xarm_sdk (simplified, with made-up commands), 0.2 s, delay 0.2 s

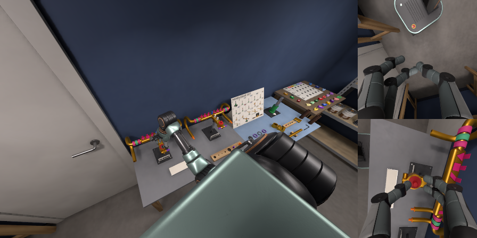R 492 -197 1049, 17 18 -97, 98 4 18, 24, tips 0 -21 145, 12 20 147, -12 19 147. L 194 269 943, -2 -2 -100, -81 58 0, 8, tips 0 6 144, 12 -33 146, -12 -5 145. Base. Head -38 47. Camera 116 -47 1693, 54 -42 -73, -61 -79 0
right.set_servo_cartesian([491.8, -197.4, 1049.4, 169.7, -9.5, 94.1])
right.set_gripper_position(159)
right.move_thumb(0.0, -21.0, 145.3)
right.move_index(11.5, 19.9, 146.7)
right.move_middle(-11.5, 19.5, 146.6)
left.set_servo_cartesian([193.7, 269.1, 942.8, 179.9, -1.5, -125.6])
left.set_gripper_position(53)
left.move_thumb(0.0, 5.8, 143.8)
left.move_index(11.5, -33.4, 146.5)
left.move_middle(-11.5, -5.0, 144.8)
base.move(0.0, 0.0, 0.0)
head.move(-37.7, 47.1)

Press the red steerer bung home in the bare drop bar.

right.set_servo_cartesian([490.4, -198.8, 1048.0, 172.8, -6.9, 95.1])
right.set_gripper_position(161)
right.move_thumb(0.0, -20.9, 145.3)
right.move_index(11.5, 19.3, 146.8)
right.move_middle(-11.5, 19.3, 146.3)
left.set_servo_cartesian([193.0, 268.5, 943.1, 180.0, -1.5, -125.6])
left.set_gripper_position(47)
left.move_thumb(0.0, 5.3, 143.6)
left.move_index(11.5, -33.0, 146.4)
left.move_middle(-11.5, -4.5, 144.6)
base.move(0.0, -0.1, 0.0)
